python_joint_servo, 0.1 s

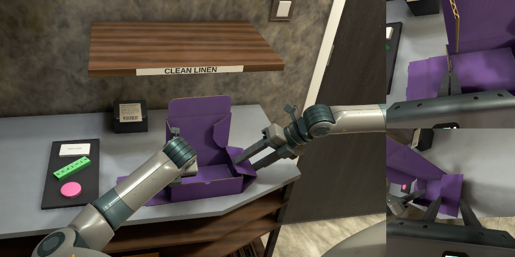R joints 86 53 -94 119 -110 47 -90, 618 -140 79, 40 50 -77, -16 -79 -59, 57. L joints 62 29 -67 107 42 -88 57, 689 90 19, 51 -10 -85, -19 -98 0, 2. Torso joints 663. Base. Camera -70 409 827, 72 -37 -59, -42 -90 6
right.servo_j([1.492, 0.923, -1.644, 2.085, -1.921, 0.820, -1.569])
right.gripper.move(0.057)
left.servo_j([1.083, 0.500, -1.170, 1.869, 0.734, -1.529, 0.988])
left.gripper.move(0.002)
torso.move(0.663)
base.move(0.000, 0.000, 0.000)

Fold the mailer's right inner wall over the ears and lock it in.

right.servo_j([1.537, 0.816, -1.653, 2.073, -1.960, 0.957, -1.482])
left.servo_j([1.068, 0.489, -1.185, 1.848, 0.724, -1.523, 0.991])
left.gripper.move(0.000)
torso.move(0.662)
base.move(0.000, 0.000, 0.001)
